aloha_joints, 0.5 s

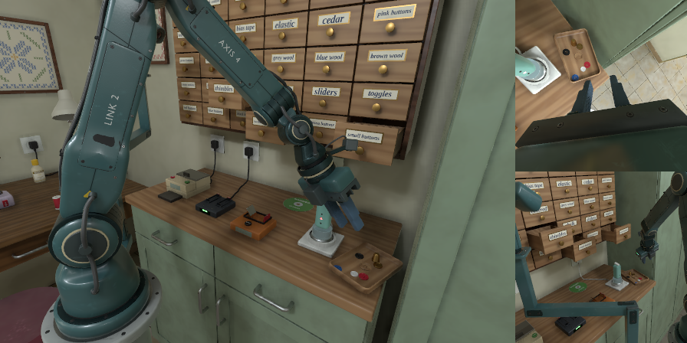R joints -11 15 124 17 11 -15, 458 8 170, 52 -20 -83, 22 -91 35, 32. Camera 158 -393 443, 24 91 -34, 97 -25 2
[-0.198, 0.261, 2.166, 0.305, 0.193, -0.262, 0.29]

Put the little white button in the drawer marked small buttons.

[-0.270, 0.588, 2.042, 0.385, 0.051, 0.554, 0.29]
